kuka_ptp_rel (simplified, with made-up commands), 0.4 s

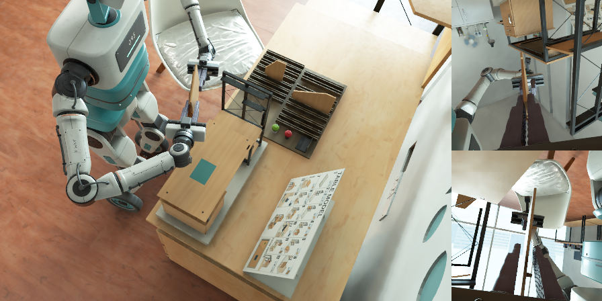R joints 61 59 -74 109 144 -54 -83, 367 -48 289, -20 93 -30, -98 -21 -1, 22. L joints 21 59 -71 100 12 59 28, 339 84 217, 19 -93 31, 98 21 1, 4. Torso joints 382. Base. Camera 693 -792 1457, -12 46 -88, 95 31 3

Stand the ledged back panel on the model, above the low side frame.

R: PTP_REL {A1 -0.12, A2 -0.54, A3 -0.15, A4 0.33, A5 -0.53, A6 0.76, A7 0.45}
R: GRIP(0.4)
L: GRIP(0.3)
